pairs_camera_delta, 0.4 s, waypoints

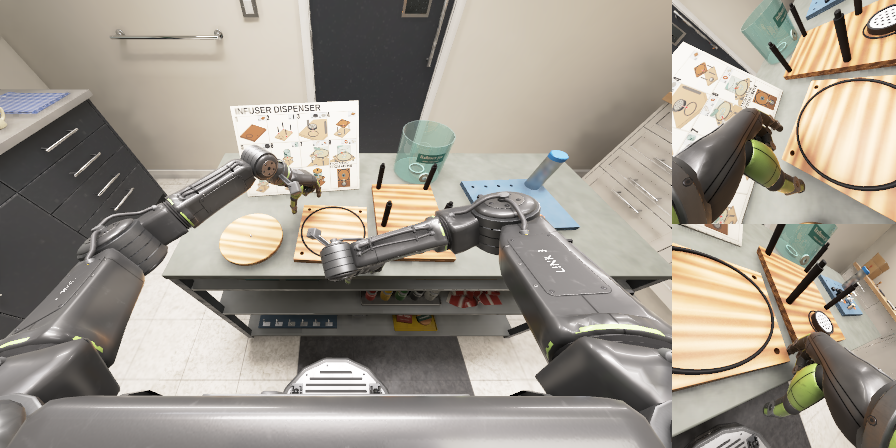R 70 128 643, 0 62 79, 72 -55 43, 57, tips 15 -3 124, 16 95 126, 6 44 74, -10 40 66, -22 39 59. L -91 -70 710, 0 62 78, -71 55 -44, 58, tips 15 3 124, 15 -96 126, 6 -43 74, -10 -40 66, -21 -39 59. Base. Head 0 52. Camera 599, 0 -62 -78

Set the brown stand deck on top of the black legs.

R: position x=+5 y=-16 z=+14 rotation rx=+0.2 ry=+1.2 rz=+1.5 grip=+1 thumb thumb_x=+0 thumb_y=+0 thumb_z=+0 index index_x=+0 index_y=+1 index_z=+0 middle middle_x=+0 middle_y=+0 middle_z=+0 ring ring_x=+0 ring_y=+0 ring_z=+0 little little_x=+0 little_y=+0 little_z=+0 | L: position x=-2 y=+2 z=+46 rotation rx=+0.3 ry=+1.5 rz=+2.6 grip=+1 thumb thumb_x=+1 thumb_y=+0 thumb_z=+1 index index_x=+0 index_y=+0 index_z=+0 middle middle_x=+0 middle_y=+0 middle_z=+0 ring ring_x=+0 ring_y=+0 ring_z=+0 little little_x=+0 little_y=+0 little_z=+0 | base forward=+0 left=+0 turn_left=+0.0 | head pan=+0.0 tilt=-0.1
